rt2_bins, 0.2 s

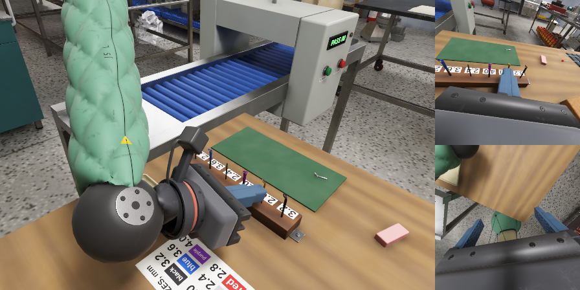R 620 -168 214, 0 0 -100, 0 -100 0, 110. L 945 21 52, 73 60 -34, 63 -77 0, 0. Camera 898 -299 365, -4 81 -58, 100 8 4

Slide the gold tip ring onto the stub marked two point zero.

0 128 128 128 128 128 128 0 128 128 128 128 128 128 218
